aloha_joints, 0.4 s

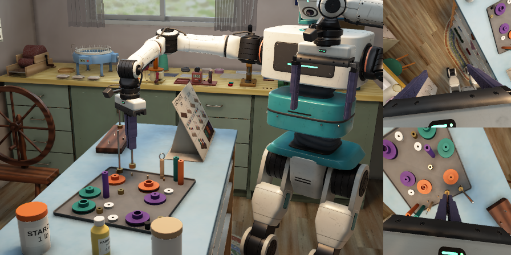R joints 102 69 -111 88 -85 79 36, 466 -450 879, 0 0 -100, -30 -95 0, 5. L joints 123 39 -97 102 -62 98 -116, 410 161 1101, 0 0 -100, 0 -100 0, 128. Torso joints 347. Base. Camera 1489 536 1419, -77 -55 -32, -59 81 1
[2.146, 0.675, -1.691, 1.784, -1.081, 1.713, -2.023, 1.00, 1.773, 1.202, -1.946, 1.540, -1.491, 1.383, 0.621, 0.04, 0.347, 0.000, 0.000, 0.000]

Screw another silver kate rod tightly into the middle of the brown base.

[2.146, 0.676, -1.690, 1.785, -1.081, 1.713, -2.023, 1.00, 1.809, 1.345, -1.921, 1.601, -1.520, 1.446, 0.265, 0.00, 0.347, 0.000, 0.000, 0.000]
